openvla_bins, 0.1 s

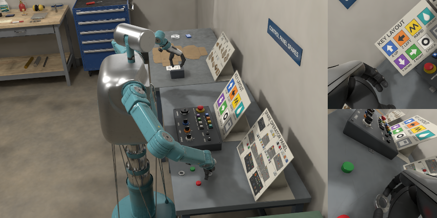R 237 345 1844, 6 85 53, 45 -49 74, 17, tips 17 24 106, 17 68 107, 7 44 64. L 87 -289 2329, 6 85 53, -99 10 -4, 38, tips 15 -20 124, 24 -73 126, 6 -74 125. Base. Camera 1304, -6 -85 -53

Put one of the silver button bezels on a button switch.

129 115 135 128 130 129 5 128 128 128 128 128 128 128 128 128 128 128 128 128 128 128 102 128 128 128 128 128 128 128 128 128 128 128 128
